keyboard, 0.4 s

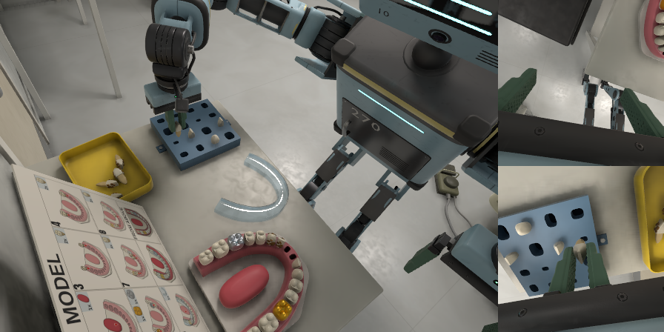R -113 535 523, 0 100 0, -83 0 -56, 16. L 340 420 113, 0 100 0, -68 0 74, 110. Base. Camera 644, 9 79 61, 99 -12 0

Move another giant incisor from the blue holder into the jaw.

R> d57 r20 s62 k1 e2 x16
